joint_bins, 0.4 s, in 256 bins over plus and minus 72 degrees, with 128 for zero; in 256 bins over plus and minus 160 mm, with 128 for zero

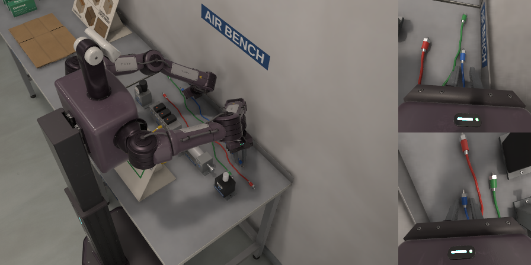R joints 87 17 -125 65 -70 5 64, 538 -219 23, -6 -26 -96, -97 23 0, 27. L joints 77 -3 -135 32 -77 -3 45, 600 258 25, 8 63 -77, 100 -3 7, 24. Torso joints 830. Base. Camera -245 -933 1513, 38 50 -78, 80 -60 1

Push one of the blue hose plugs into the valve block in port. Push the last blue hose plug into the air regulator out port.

127 128 128 127 129 128 128 62 126 133 140 130 126 115 125 55 129 128 128 128
